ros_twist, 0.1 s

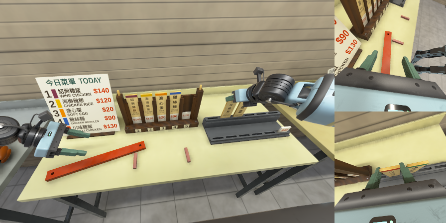R 604 -374 994, 69 1 -72, 1 -100 0, 51. L 468 273 941, 12 -76 -64, -99 -15 0, 69. Base. Head -6 44. Camera 171 -9 1366, 71 -8 -70, -11 -99 0

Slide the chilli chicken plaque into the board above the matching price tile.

right_twist: {linear: {x: -0.060, y: 0.035, z: 0.175}, angular: {x: 0.00, y: 0.00, z: 0.00}}
right_gripper: {position: 0.040}
left_twist: {linear: {x: -0.001, y: -0.091, z: 0.002}, angular: {x: 0.27, y: -0.01, z: 0.43}}
left_gripper: {position: 0.069}
cmd_vel: {linear: {x: 0.000, y: 0.000}, angular: {z: 0.00}}
head: {pan: 0.00, tilt: 0.00}
